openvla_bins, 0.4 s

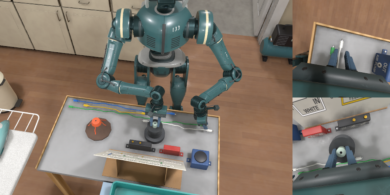R 48 145 1467, -4 80 59, -99 -13 11, 28. L 342 160 1536, 35 64 69, -19 77 -61, 22. Base. Camera 1393, -1 -59 -80

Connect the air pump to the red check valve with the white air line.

148 122 136 128 128 128 0 128 128 128 128 128 128 51 128 128 128
